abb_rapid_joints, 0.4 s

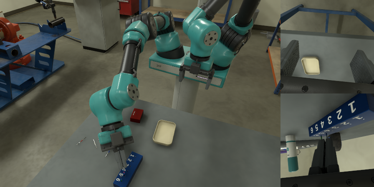R joints -16 74 38 16 35 -49, 911 56 55, 49 57 -67, -76 65 0, 1. L joints -21 25 122 -28 44 43, 511 142 138, 0 0 -100, 0 100 0, 94. Camera 1166 261 574, -69 -38 -62, -48 88 0
T_ROB_R: MoveAbsJ [-15.9,74.2,38.2,16.1,34.7,-49.5], vmax, fine, tool0;
T_ROB_R: g_MoveTo 0.7;
T_ROB_L: MoveAbsJ [-20.9,25.5,121.5,-27.5,43.9,42.7], vmax, fine, tool0;
T_ROB_L: g_MoveTo 94.0;

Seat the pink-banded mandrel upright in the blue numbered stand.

T_ROB_R: MoveAbsJ [-15.7,74.9,38.3,16.5,34.2,-50.0], vmax, fine, tool0;
T_ROB_R: g_MoveTo 0.0;
